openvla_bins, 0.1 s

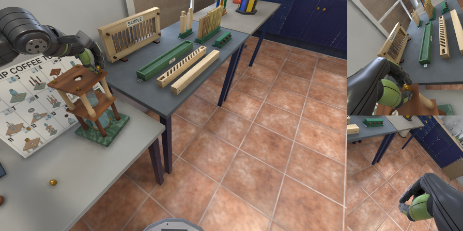R 491 -172 427, 0 67 75, 37 -69 62, 0, tips 14 41 123, 18 52 126, 7 44 68, -10 41 61, -22 40 55. L -252 -158 528, 5 48 88, -12 87 -47, 9, tips 14 -35 124, 24 -58 124, 5 -60 125, -10 -43 56, -22 -41 51. Base. Camera 1303, 0 -66 -75

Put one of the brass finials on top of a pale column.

128 128 128 128 128 128 0 128 128 128 128 128 128 128 128 128 128 128 128 128 128 128 128 129 130 128 128 128 0 128 128 128 128 128 128 128 128 128 128 128 128 128 128 128 128 128 128
